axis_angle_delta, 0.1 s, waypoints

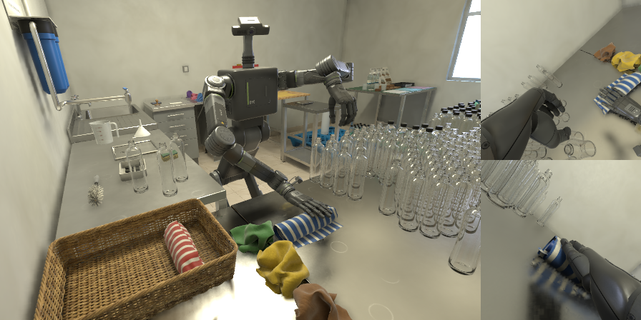R 582 -146 -9, 56 -4 -83, 83 -1 56, 30, tips 55 104 75, 26 143 97, 4 153 102, -18 145 98, -40 122 86. L 536 17 353, 0 0 -100, -98 22 0, 31, tips 15 -24 124, 21 -70 125, 4 -70 125, -13 -70 122, -28 -72 110. Base. Camera 1121 -832 604, -77 52 -38, 57 82 -4

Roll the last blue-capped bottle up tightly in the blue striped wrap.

right position: 1.5 0.0 0.0; rotation: -0.23 0.97 -0.03 0.3; gripper: 3.0; thumb: 0.0 0.0 0.0; index: 0.0 0.1 0.0; middle: 0.0 0.0 0.0; ring: 0.0 -0.1 0.1; little: 0.0 -0.1 0.1
left position: 0.0 0.0 0.0; gripper: 3.0; thumb: 0.0 0.0 0.0; ring: 0.0 0.0 0.0; little: 0.0 0.0 0.0
base: 0.1 0.0 0.0
